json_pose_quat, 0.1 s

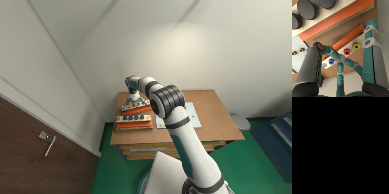R 480 521 1009, 0 0 -100, 80 60 0, 23, tips 0 -20 132, 98 -31 141, 11 16 133, -11 16 132, -95 -30 143. Base. Camera 14 220 1738, 60 25 -76, 39 -92 0
{"arm": {"position": [0.480, 0.521, 1.009], "rotation": [0.002, 0.445, 0.895, -0.002], "gripper": 0.023, "thumb": [0.000, -0.020, 0.132], "index": [0.098, -0.031, 0.141], "middle": [0.011, 0.016, 0.133], "ring": [-0.011, 0.016, 0.132], "little": [-0.095, -0.030, 0.143]}, "base": [0.000, 0.000, 0.000]}

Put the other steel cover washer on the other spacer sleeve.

{"arm": {"position": [0.464, 0.572, 0.999], "rotation": [0.000, 0.445, 0.896, 0.001], "gripper": 0.008, "thumb": [0.000, -0.017, 0.130], "index": [0.103, -0.033, 0.138], "middle": [0.010, 0.013, 0.130], "ring": [-0.010, 0.014, 0.131], "little": [-0.094, -0.030, 0.143]}}
